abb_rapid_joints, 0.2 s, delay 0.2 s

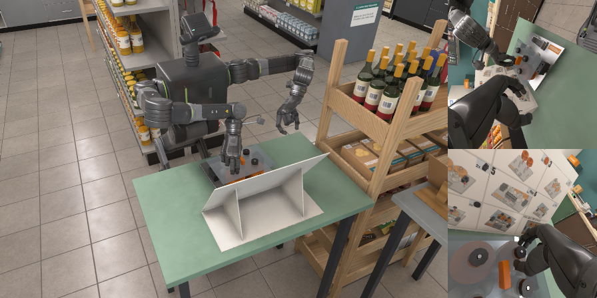R joints 111 11 -105 107 74 -98 128, 447 -16 97, 0 0 -100, 83 -56 0, 33, tips 14 23 124, 24 71 125, 6 71 125, -10 39 65, -22 39 59. L joints 107 78 -88 120 111 -62 -63, 418 258 172, 48 4 -88, 7 99 9, 45, tips 15 -17 124, 24 -76 125, 6 -77 125, -10 -40 66, -21 -39 59. Torso joints 258. Base. Camera 1319 -508 992, -70 35 -63, 46 89 -1
T_ROB_R: MoveAbsJ [111.5,10.6,-104.8,106.8,74.3,-97.5,128.1], vmax, fine, tool0;
T_ROB_R: g_MoveTo 33.3;
T_ROB_R: Set_thumb [14.4,22.6,124.3];
T_ROB_R: Set_index [23.8,70.7,125.2];
T_ROB_R: Set_middle [6.2,71.2,125.0];
T_ROB_R: Set_ring [-9.7,39.5,64.7];
T_ROB_R: Set_little [-21.7,39.0,59.0];
T_ROB_L: MoveAbsJ [107.1,78.0,-87.8,120.5,111.2,-61.6,-62.7], vmax, fine, tool0;
T_ROB_L: g_MoveTo 44.8;
T_ROB_L: Set_thumb [15.0,-17.0,124.0];
T_ROB_L: Set_index [24.1,-76.4,125.1];
T_ROB_L: Set_middle [6.3,-77.2,125.5];
T_ROB_L: Set_ring [-9.8,-40.3,65.9];
T_ROB_L: Set_little [-21.0,-39.2,59.3];
Set_torso [258.3];
Set_base [0.0,0.0,0.0];

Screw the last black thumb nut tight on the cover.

T_ROB_R: MoveAbsJ [111.7,15.1,-104.9,111.7,69.0,-90.8,117.1], vmax, fine, tool0;
T_ROB_R: g_MoveTo 27.5;
T_ROB_R: Set_thumb [15.4,27.7,124.3];
T_ROB_R: Set_index [23.7,66.7,125.2];
T_ROB_R: Set_middle [6.2,66.2,124.9];
T_ROB_R: Set_ring [-9.7,40.5,65.7];
T_ROB_R: Set_little [-21.5,38.8,59.0];
T_ROB_L: MoveAbsJ [107.2,77.9,-87.8,120.5,111.1,-61.6,-62.6], vmax, fine, tool0;
T_ROB_L: Set_thumb [14.9,-17.4,124.0];
T_ROB_L: Set_index [24.2,-75.9,125.1];
T_ROB_L: Set_middle [6.3,-77.2,125.4];
T_ROB_L: Set_ring [-9.9,-40.1,65.1];
T_ROB_L: Set_little [-20.7,-39.2,59.4];
Set_base [0.1,0.2,0.0];
